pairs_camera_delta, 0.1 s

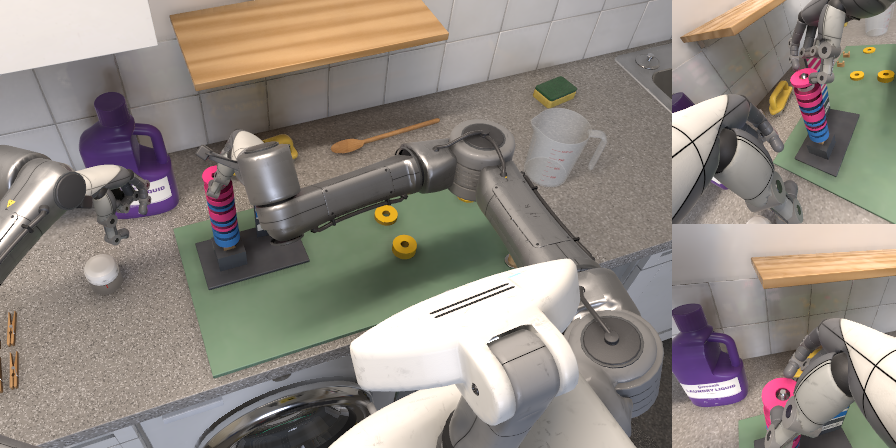R -209 -88 1093, -59 38 71, 19 -79 58, 23, tips 15 22 122, 17 75 123, 7 48 68, -11 46 61. L -332 -1 1039, 22 69 69, -33 72 -61, 23, tips 15 -23 122, 17 -78 124, 7 -48 80, -11 -44 71. Camera 1054, 3 -64 -77

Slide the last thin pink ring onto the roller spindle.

R: position x=+0 y=+3 z=+3 grip=-15 thumb thumb_x=+0 thumb_y=+7 thumb_z=-1 index index_x=+1 index_y=-7 index_z=-3 middle middle_x=+0 middle_y=+0 middle_z=+0 ring ring_x=+0 ring_y=+0 ring_z=+0 | L: position x=+0 y=+0 z=+0 rotation rx=+0.0 ry=+0.0 rz=+0.0 grip=-1 thumb thumb_x=+0 thumb_y=+0 thumb_z=+0 index index_x=+0 index_y=+0 index_z=+0 middle middle_x=+0 middle_y=+0 middle_z=+0 ring ring_x=+0 ring_y=+0 ring_z=+0
